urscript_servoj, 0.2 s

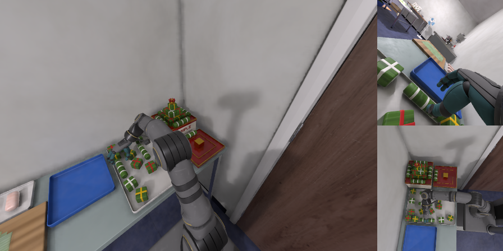R joints 4 28 -2 83 54 81 -110, 505 110 73, 1 26 -96, 3 96 26, 43, tips 12 12 104, 18 67 105, 3 67 105. Torso joints 372. Base. Camera 7 103 560, 62 -51 -59, -64 -77 0
servoj([0.0679, 0.4964, -0.0361, 1.4469, 0.9461, 1.4056, -1.9114])
rq_move(120)
set_thumb([0.012, 0.012, 0.104])
set_index([0.018, 0.067, 0.105])
set_middle([0.003, 0.067, 0.105])
set_torso([0.372])
set_base([0.000, 0.000, 0.0000])

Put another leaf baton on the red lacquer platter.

servoj([0.0478, 0.5318, -0.0236, 1.3915, 0.9298, 1.4240, -1.9030])
rq_move(118)
set_thumb([0.013, 0.011, 0.104])
set_base([0.000, 0.000, 0.0004])
